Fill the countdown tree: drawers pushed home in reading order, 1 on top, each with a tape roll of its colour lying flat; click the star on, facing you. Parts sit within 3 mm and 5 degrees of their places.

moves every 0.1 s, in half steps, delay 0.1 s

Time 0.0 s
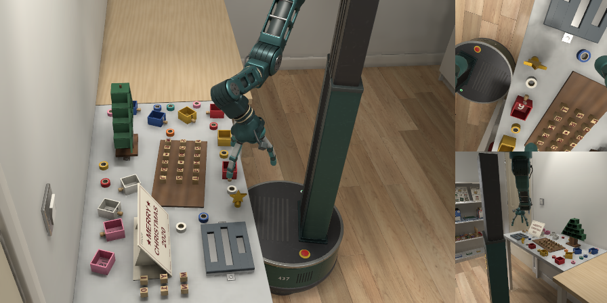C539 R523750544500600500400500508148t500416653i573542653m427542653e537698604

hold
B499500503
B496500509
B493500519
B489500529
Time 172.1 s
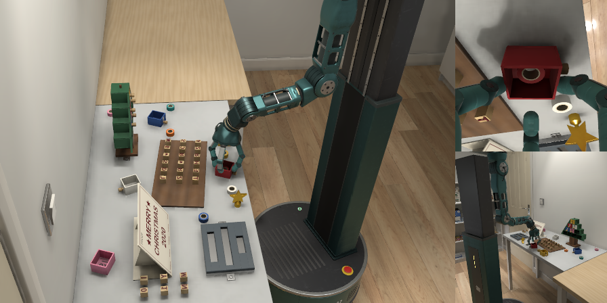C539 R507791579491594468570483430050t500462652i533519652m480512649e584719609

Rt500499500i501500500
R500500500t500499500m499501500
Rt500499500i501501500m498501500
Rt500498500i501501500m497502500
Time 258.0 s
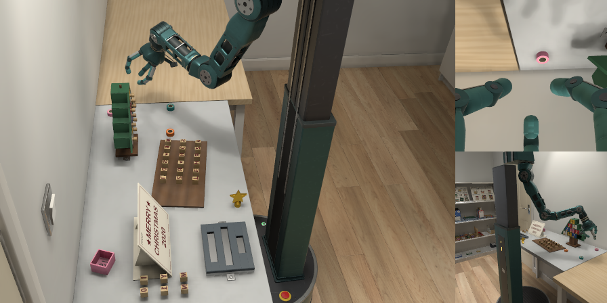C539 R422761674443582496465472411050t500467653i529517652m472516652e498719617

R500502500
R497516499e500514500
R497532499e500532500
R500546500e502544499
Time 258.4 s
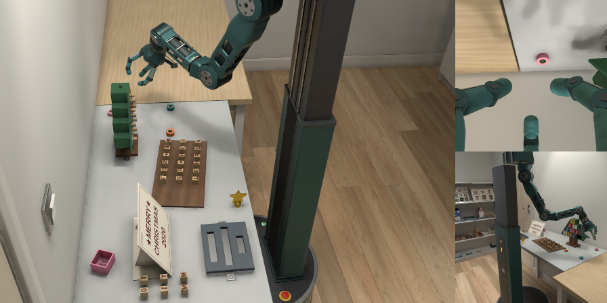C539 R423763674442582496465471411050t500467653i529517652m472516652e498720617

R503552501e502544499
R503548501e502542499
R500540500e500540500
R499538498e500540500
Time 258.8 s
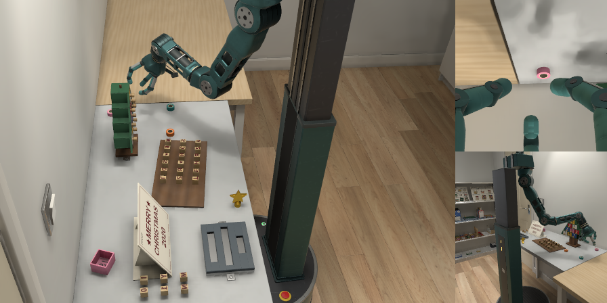C539 R423773674442582496465471411050t500467653i529517652m472516652e498729617

R499538498e500540500
R500530500e498540501
R500514500e499526503
hold
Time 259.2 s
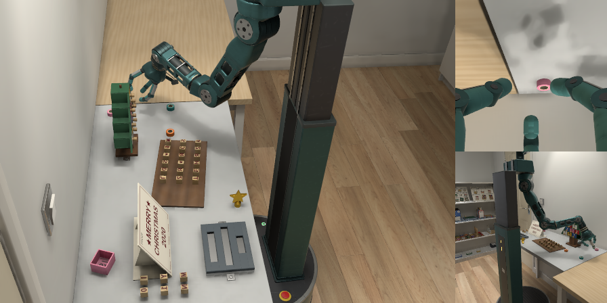C539 R423781674443582496465471411050t500467653i529517652m472516652e498738617

hold
hold
hold
R482500503500494500500
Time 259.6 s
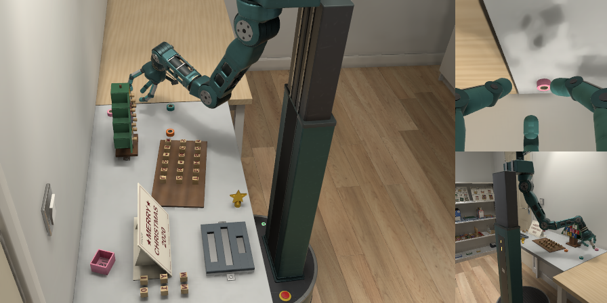C539 R423780674442582496465471411050t500467653i529517652m472516652e498739617

R461500504500490500500
R439500504502484499500
R426504498502480499500
R421510479500484500500
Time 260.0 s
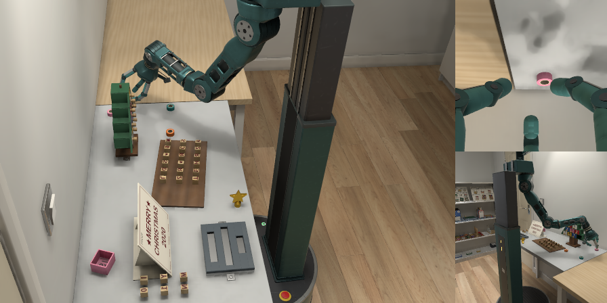C539 R413781675443582491474472408050t500467653i529517652m472516652e493736620

R427518460500490500500
R452524454
R479526461
R489524478498502501500
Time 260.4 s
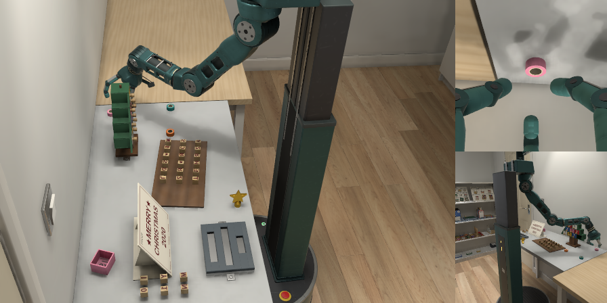C539 R400785667444582488480472406050t500467653i529517652m472516652e484730621

R491518493
R493508498
R497504499
hold
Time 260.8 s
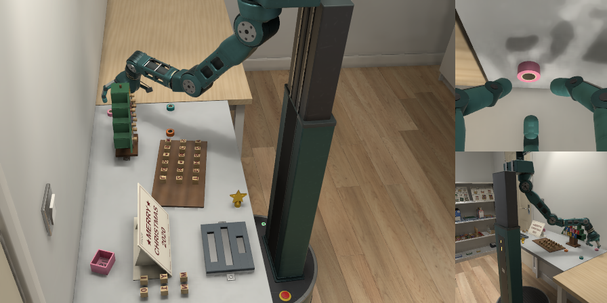C539 R399788665444582487479471407050t500467653i529517652m472516652e482730620

hold
R496508501
R490518502
R483528500502500499500
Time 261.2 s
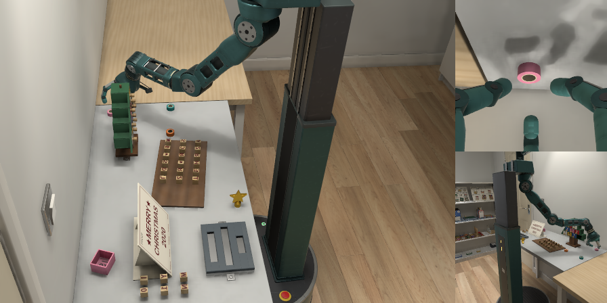C539 R398789665444582487479471407050t500467653i529517652m472516652e482730620

R476532499t500504500i498499500m502499500
R480530497t500503499i498499499
R486520497t500506498i493496498m506496498
R493510498t500502500i497498500m503499500
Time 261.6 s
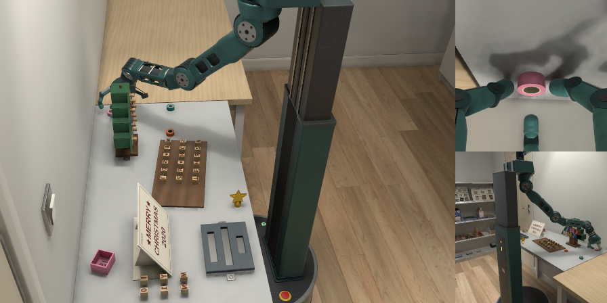C539 R394796665444582488479472406045t500470652i527516652m473515652e477725622

Rt500502500i498499500m502499500
Rt500500501i501500501m499500501
Rt500501500i498499500m502499500
Rt500505499i493496498m507496498
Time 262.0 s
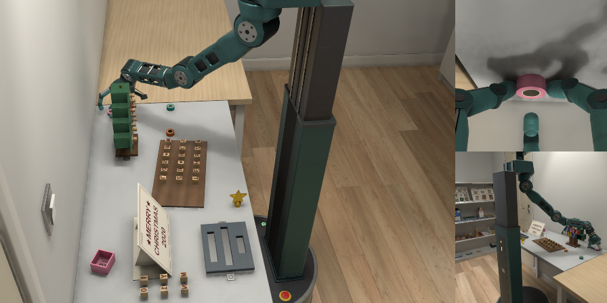C539 R393796665444582488479472406040t500472652i525514652m476514652e475724622

Rt500506498i492495497m508495497
Rt500506498i493496497
Rt500506498i493496498m504498499
hold
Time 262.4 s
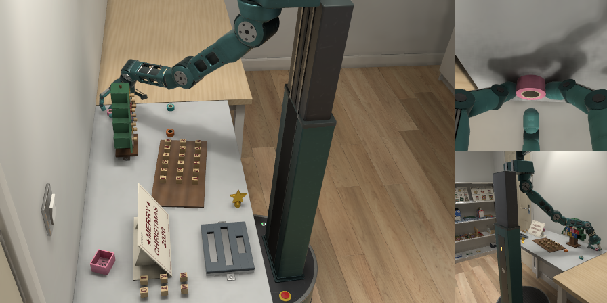C539 R393796665444582488479472406030t500474652i522513651m483510649e475724622

hold
hold
R504492500
R509482501
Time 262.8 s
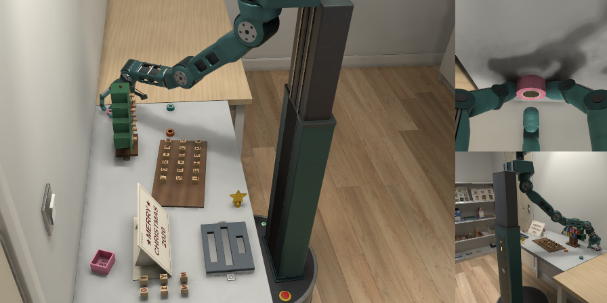C539 R393796665444582488479472406029t500475652i522513652m485509649e475724622

R518476502
R525466503
R522438502499494498500
R514410497499486498500
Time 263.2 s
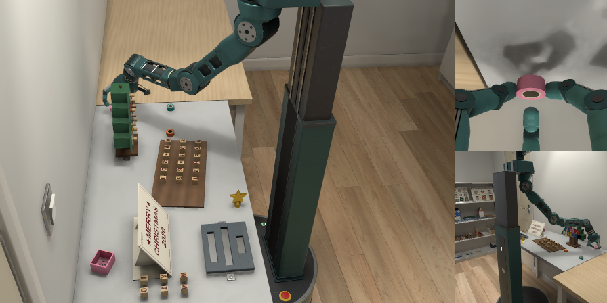C539 R397790665444582488479472406029t500475652i522513652m485509649e480728620

R502392484497476497500
R494386468497470497500
R489384455499466496500
R488386442499464496500
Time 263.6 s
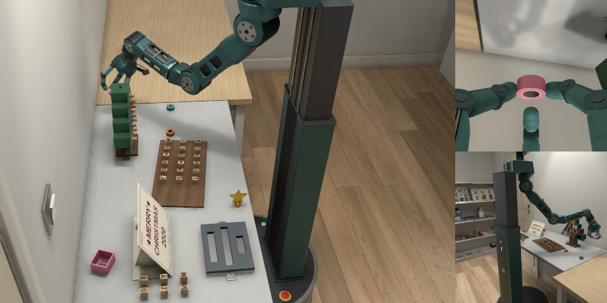C539 R398767660449583478495472404029t500475652i522513652m485509649e481729621

R491392433499462498500
R493398426499462498500
R494406417499462498500
R496414407499462498500
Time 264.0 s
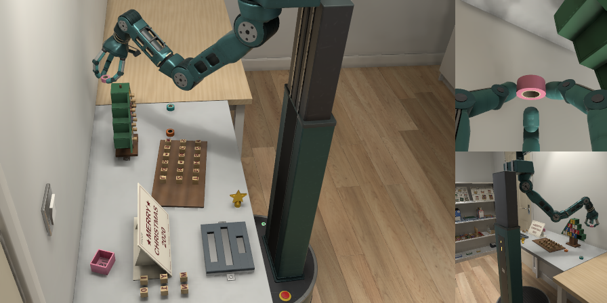C539 R397744645458584466520472406029t500475652i522513652m485509649e475724621

R499428397497462499500
R502442390497464499500
R508460381499466498500
R512476375497468499500
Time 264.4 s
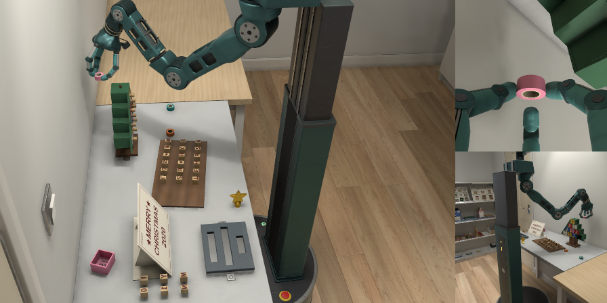C539 R397730623469584456544471415029t500475652i522513652m485509649e469721616

R516494376497470499500
R517508378498470501500
R520518379498472501500
R522524380498474501500
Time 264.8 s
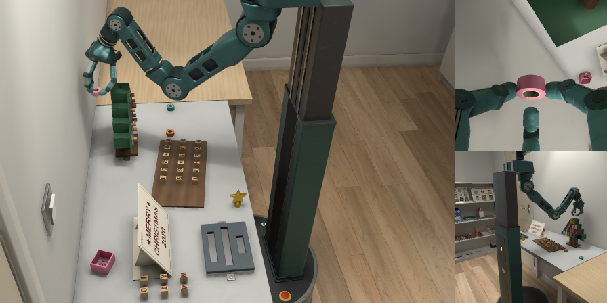C539 R401730596479584450562471427029t500475652i522513652m485509649e468724605

R523530382498476501500
R524534384498476501500
R524538386498476501500
R524542386497478499500
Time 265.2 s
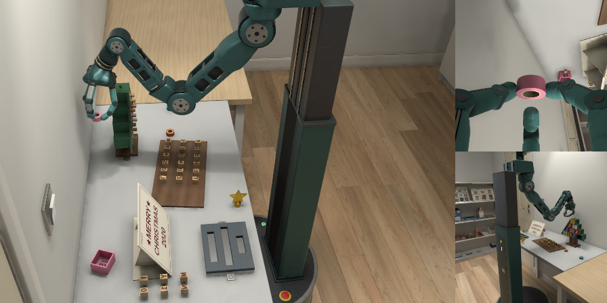C539 R407736570489584446574471439029t500475652i522513652m485509649e472729592

R524544386496478500500
R523546388496478501500
R525548387498480501500
R526550389498480501500
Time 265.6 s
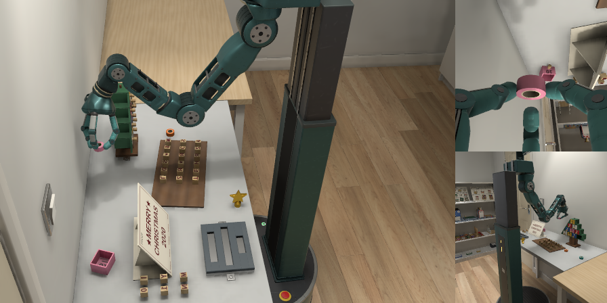C539 R412746545498583444583470453029t500475652i522513652m485509649e478733582

R524550390498480501500
R521552389498480501500
R520552391498482501500
R519554390499482503500
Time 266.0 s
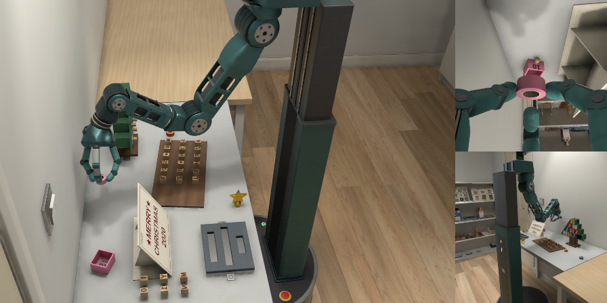C539 R418757521507582443589470466029t500475652i522513652m485509649e483734573

R517556388499480503500
R512556392499480503500
R503550402499482503500
R496540418499486503500
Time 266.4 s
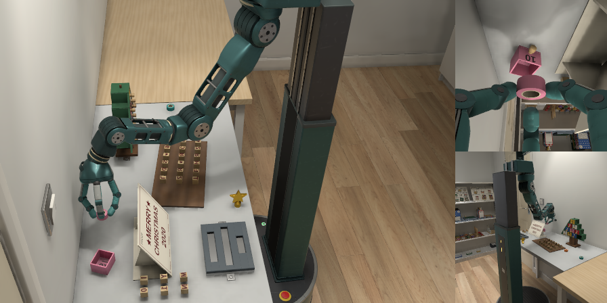C539 R421770498514582445593470480029t500475652i522513652m485509649e484732563

R494530440499490503500
R495524459499494503500
R497522475
R502520482
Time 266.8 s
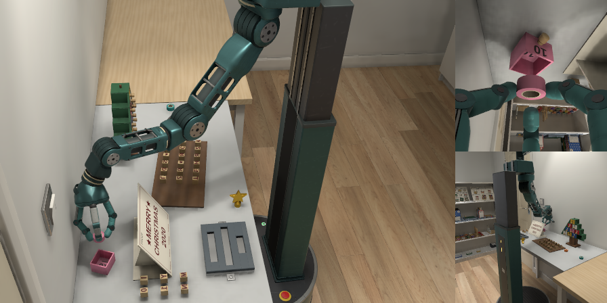C539 R421776486518582446595471487029t500475652i522513652m485509649e480725555

R503514490
hold
hold
hold
R502512493
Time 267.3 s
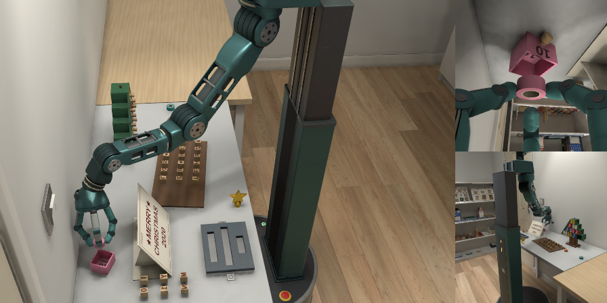C539 R421779484517582446595472487029t500475652i522513652m485509649e480724554

R506526483
R507530478
R505528479
R504524483
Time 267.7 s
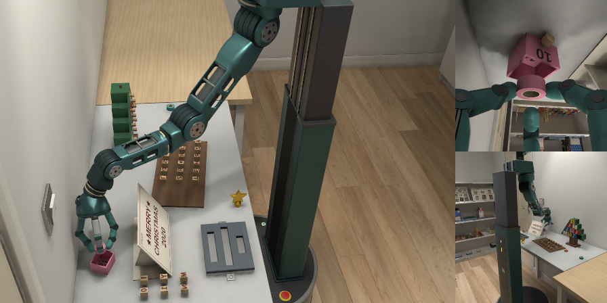C539 R422783481517582446595471487029t500475652i522513652m485509649e479723552

R505516490
R502508495
Rt500504499i495496498
Rt500501500i498499499
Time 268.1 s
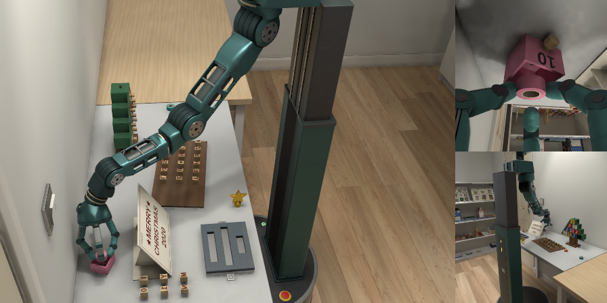C539 R423787479517582446595471487029t500475652i522513652m485509649e479721550

Rt500499500i501500500
Ri501501500m499501500
Rt500498499i502501500m498501500
Rt500498500i502501500m497502500
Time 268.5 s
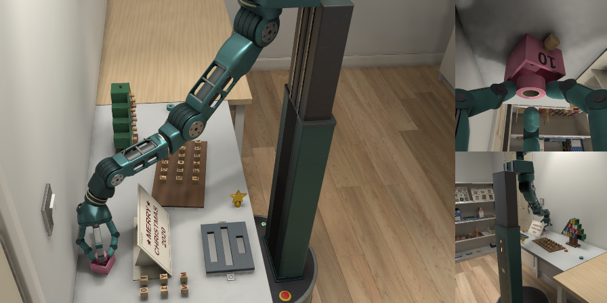C539 R423787478517582446595472487031t500473652i523513652m485509649e479721550

Rt500495500i505503500m492504501
Rm490506502
Rm491505502
Rm494503502
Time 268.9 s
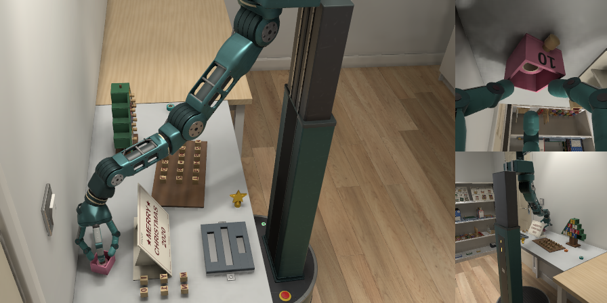C539 R423787479517582446595472487043t500468652i527516652m478513650e479721550

Rt500499500
Rm498501501
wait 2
R502488499500498500500t500494500i505503500m494503500
R506476500501494504500t500490500i509505500m491505500
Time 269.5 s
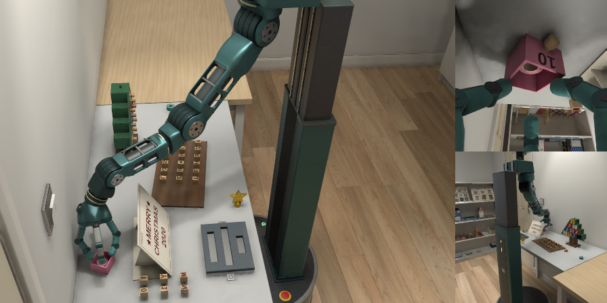C539 R423787479517582446595472487049t500467652i529516652m472516652e479721550

R517472500507486512500
R529472497515476522500
R531468497524460534500
R526468501534450543500
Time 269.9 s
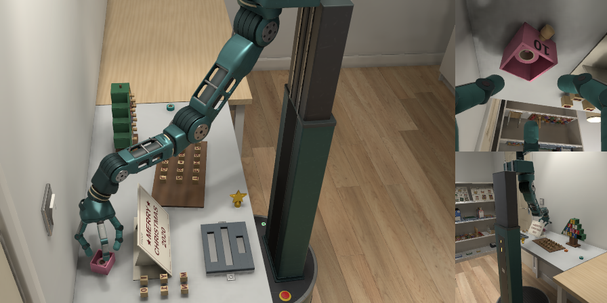C539 R426782479515586452598481495069t500457652i537521652m463521653e483725550

R509490512540452538500
R495514521545458528500
R497528520539466517500
R509530518529472508500
